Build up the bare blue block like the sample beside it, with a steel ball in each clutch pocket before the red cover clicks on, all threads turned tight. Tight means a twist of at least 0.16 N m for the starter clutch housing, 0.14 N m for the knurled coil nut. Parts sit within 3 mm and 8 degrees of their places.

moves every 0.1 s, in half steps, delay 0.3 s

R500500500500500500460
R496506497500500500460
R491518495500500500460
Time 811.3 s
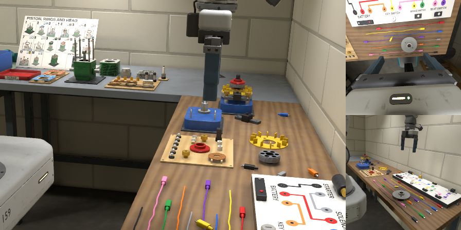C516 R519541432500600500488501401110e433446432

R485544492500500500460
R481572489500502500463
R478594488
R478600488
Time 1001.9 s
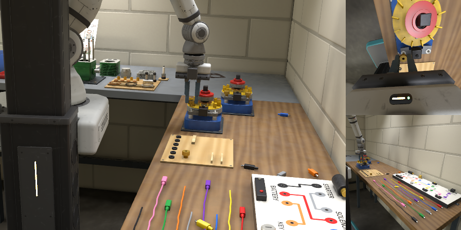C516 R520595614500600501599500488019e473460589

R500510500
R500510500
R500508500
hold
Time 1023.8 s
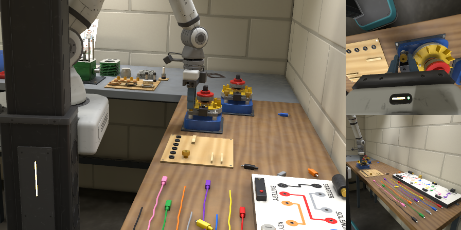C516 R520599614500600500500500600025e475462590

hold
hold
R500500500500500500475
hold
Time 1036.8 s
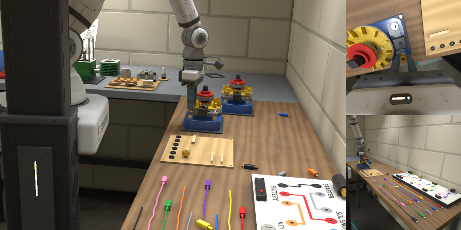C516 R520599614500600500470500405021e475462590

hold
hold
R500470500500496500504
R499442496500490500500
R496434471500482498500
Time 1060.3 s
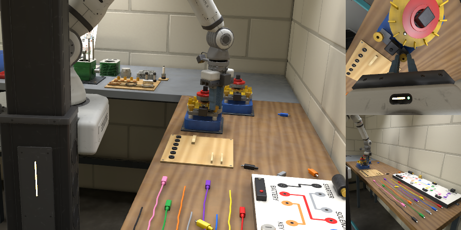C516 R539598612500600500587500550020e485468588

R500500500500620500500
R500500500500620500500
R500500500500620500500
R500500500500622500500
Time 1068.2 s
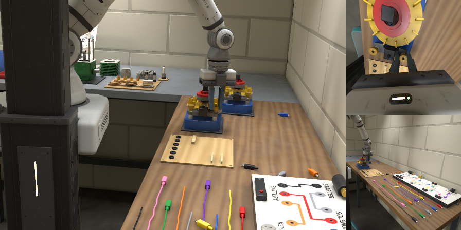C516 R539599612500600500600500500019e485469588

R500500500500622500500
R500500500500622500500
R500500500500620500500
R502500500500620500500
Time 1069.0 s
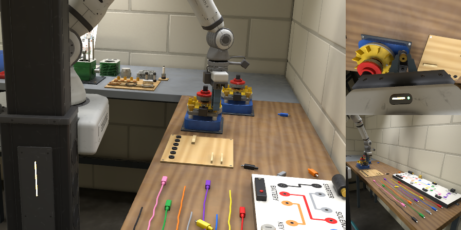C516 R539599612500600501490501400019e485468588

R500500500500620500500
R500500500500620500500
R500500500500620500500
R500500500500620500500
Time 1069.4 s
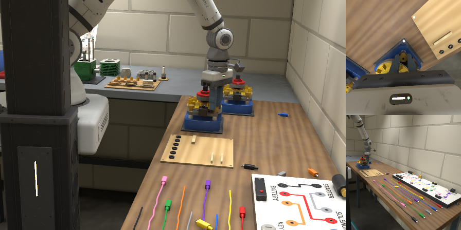C516 R539599612500600501420501440019e485468588

R500500500500622500500
R500500500500622500500
R500500500500620500500
R500500500500596500500
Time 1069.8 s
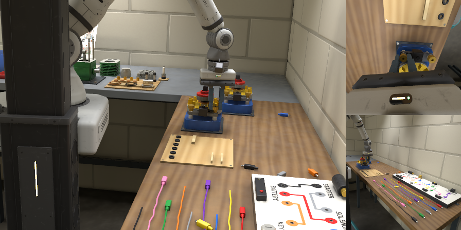C516 R539599612500600500402500519019e485469588

R500500500500552500500
hold
hold
hold
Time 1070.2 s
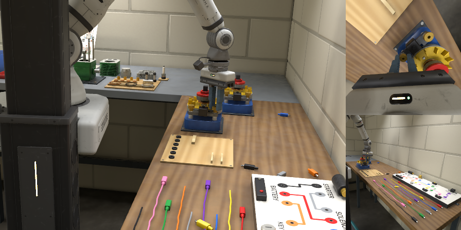C516 R540599612500600500439500579019e485469588

R500500500500500500510
R500500500500500500505
hold
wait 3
R500500500500476500500
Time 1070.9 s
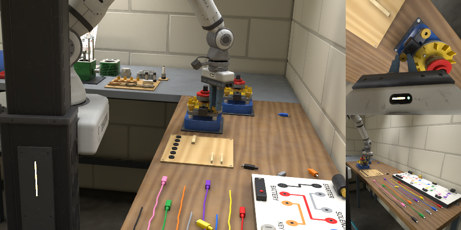C516 R540599612500600500441500581020e485469588

R500500500500432500500
R500500500500394500500
R500500500500380500500
R500500500500380500500
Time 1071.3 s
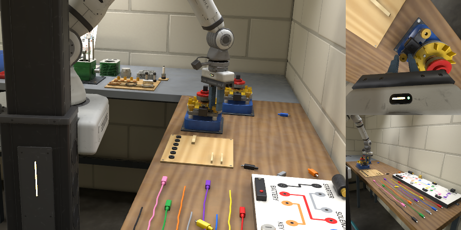C516 R540599612500600500433500574024e485469588

R500500500500380500500
R500500500500380500500
R500498500500380500500
R500498500500380500500
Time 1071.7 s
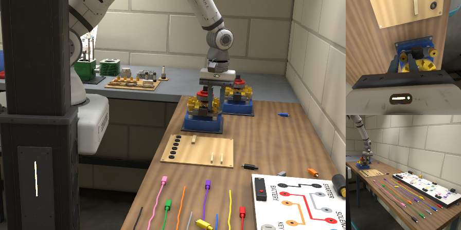C516 R540599612501600500400500503024e485469588

R500500500500378500500
R500500500500378500500
R500500500500380500500
R498500500500380500500
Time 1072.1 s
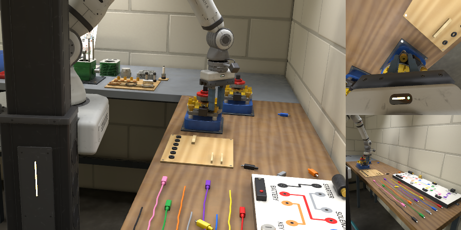C516 R540599612501600501431501428024e485469588

R498500498500380500500
R500500498500380500500
R500498500498380500500
R500500500498378500500
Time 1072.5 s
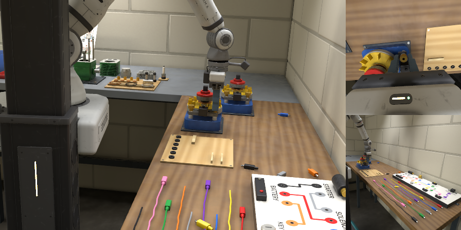C516 R539599612500600501507501400024e485469588

R500500502500378500500
R500500500500380500500
R500500500500380500500
R500500500500380500500
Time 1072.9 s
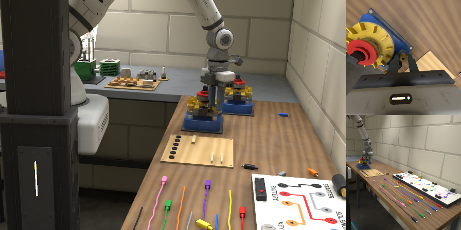C516 R539599612500600500579500438024e485469588

R500500500500380500500
R500500498500380500500
R500498500500378500500
R500498500500378500500
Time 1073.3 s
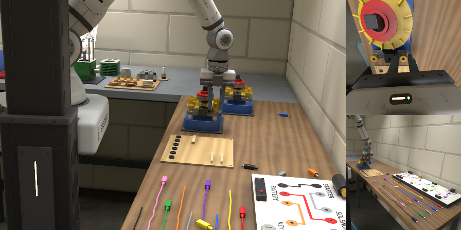C516 R539599612500600501599500516024e485469588

R500500500500380500500
R500500500500380498500
R500500500500380498500
R500500500500404500500
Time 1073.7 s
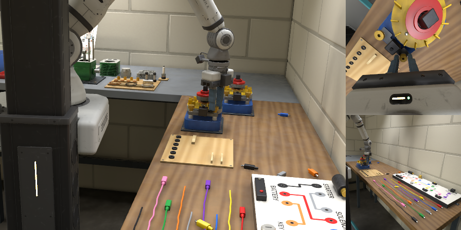C516 R540599612500600500554500584024e485469588

R500500500500448500500
hold
hold
hold
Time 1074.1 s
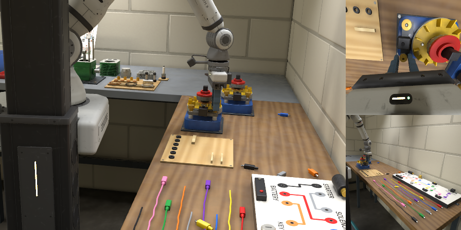C516 R539599612500600500485500599024e485469588

R500500500500500500475
hold
hold
hold
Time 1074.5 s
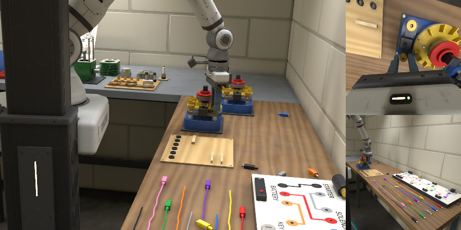C516 R540599612501600501482500598024e485469588

hold
hold
R500500500500524500500
R500500500500566500500
R500500500500598500500
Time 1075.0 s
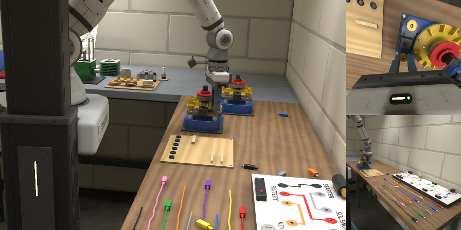C516 R540599612501600501482500598019e485469588

R500500500500610500500
R500500500500612500500
R500500500500614500500
R500500500500614500500
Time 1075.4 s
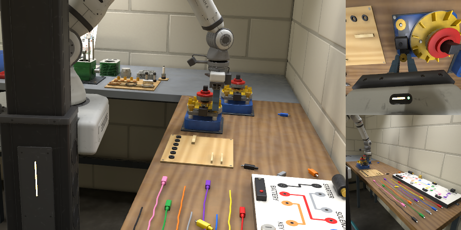C516 R540599612501600500529500596019e485469588

R500500500500614500500
R500500500500612500500
R500500500500612500500
R500500500502614500500
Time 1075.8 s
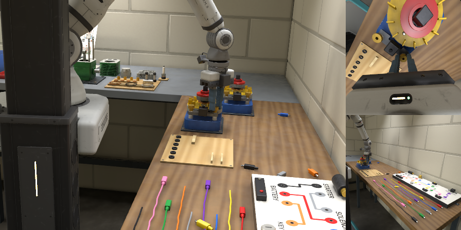C516 R539599612500600500588500548019e485469588

R500500500502614500500
R500500500500614500500
R500500500500612500500
R500500500500610500500
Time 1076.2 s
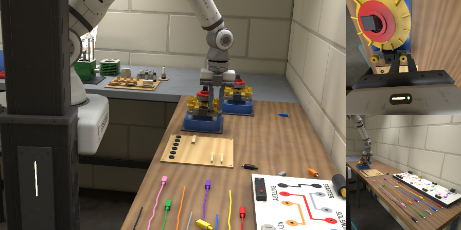C516 R539599612500600500596500472019e485469588

R500500500500604500500
R500500500500594500500
R500500500500582500500
R500500500500568500500
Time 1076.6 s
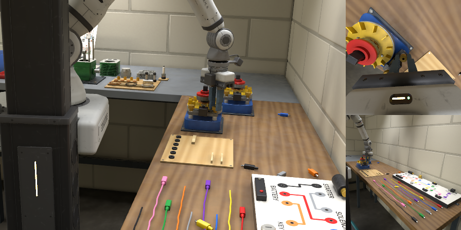C516 R539599612500600500550500413019e485469588

R500500500500556500500
R500500500500544500500
R500500500500532500500
R500500500500520500500
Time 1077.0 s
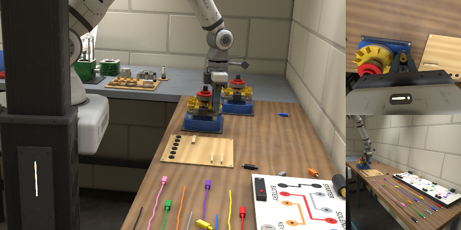C516 R539599612500600500499500400019e485469588

hold
hold
hold
R500500500500506500500
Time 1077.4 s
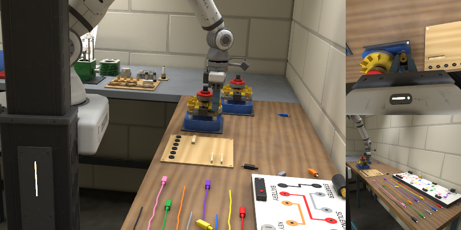C516 R539599612500600500480500402019e485469588

R500500500500510500500
R500500500500512500500
R500500500500510500500
R500500500500508500500
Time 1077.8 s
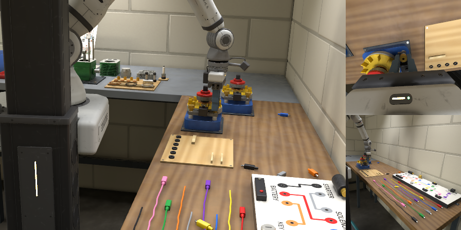C516 R539599612500600500477500403019e485469588

hold
hold
R500500500500502500510
R500500500500502500505
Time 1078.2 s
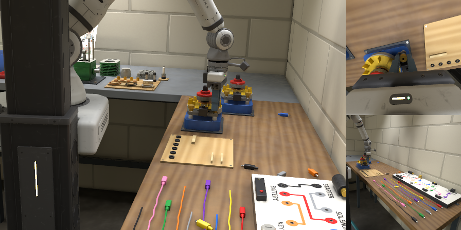C516 R539599612500600500473500404019e485469588

hold
hold
hold
hold
hold
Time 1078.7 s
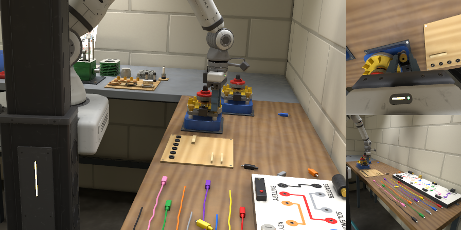C516 R539599612500600500472500404024e485469588

hold
R500466500
R500432500
R500410500
R500418500
R502448500
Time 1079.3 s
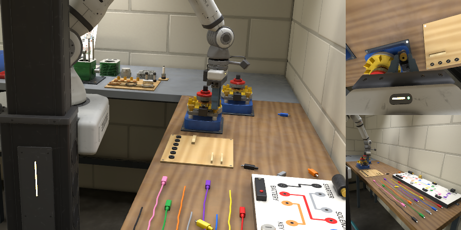C516 R540593612500600500472500404024e482466587

hold
hold
hold
hold
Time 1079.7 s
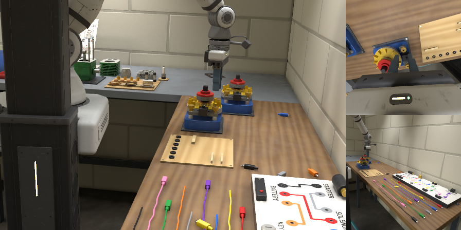C516 R539582612500600500472501404024e476461584

R492472497500500500540
R485446494500500500540
R470420487500500500540
R460418484500500500540
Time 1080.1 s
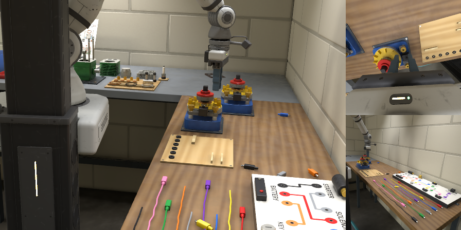C516 R539581612500600500472500404024e475460584

R460424484500500500540
R464440486500500500540
R471456489500500500540
R479470493500500500540
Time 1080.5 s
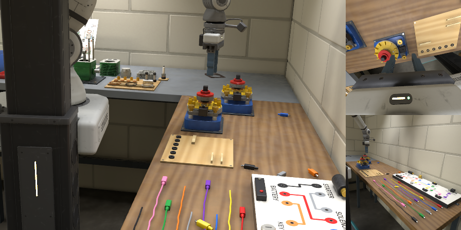C516 R532565609501600501472501404055e463452579

R489484494500500502537
hold
hold
hold
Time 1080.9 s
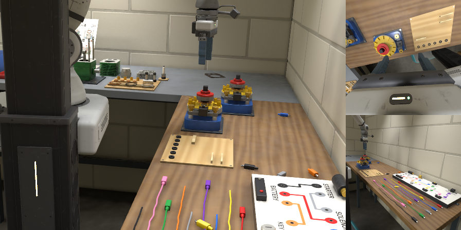C516 R528558607501600501472501404091e456449576

hold
hold
hold
hold
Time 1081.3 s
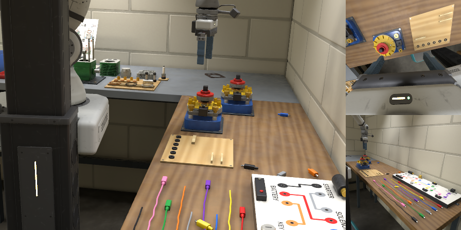C516 R528558607500600501472501404110e456449576

hold
hold
hold
hold
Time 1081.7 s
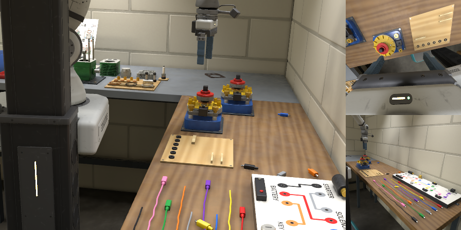C516 R528558607500600501472501404110e456449576

hold
hold
hold
hold
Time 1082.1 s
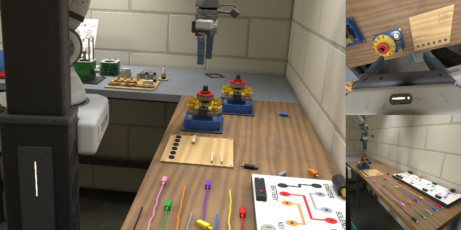C516 R528558607500600501472501404110e456449576

done
